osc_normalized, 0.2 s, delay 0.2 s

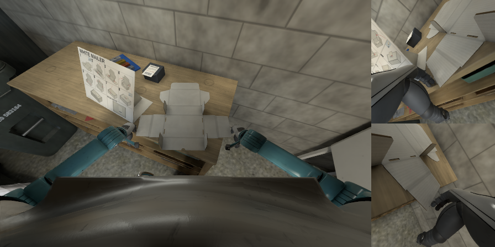R 366 -270 15, -5 -17 -98, 100 -3 -5, 73, tips 15 3 124, 21 91 126, 4 91 126. L 376 295 17, -5 18 -98, -100 1 5, 73, tips 15 -3 125, 20 -90 125, 4 -91 126. Base. Head 0 60. Camera 96 0 640, 51 0 -86, 0 -100 0

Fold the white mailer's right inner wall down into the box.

[0.002, 0.004, 0.000, 0.000, 0.000, 0.000, -0.51, 0.000, 0.000, 0.000, -0.003, 0.000, -0.006, 0.000, 0.000, 0.000, 0.000, -0.002, 0.000, 0.000, 0.000, 0.000, -0.53, 0.000, 0.000, 0.000, 0.007, -0.006, 0.005, 0.000, 0.000, 0.000, 0.000, 0.000, 0.000, 0.000, 0.000]
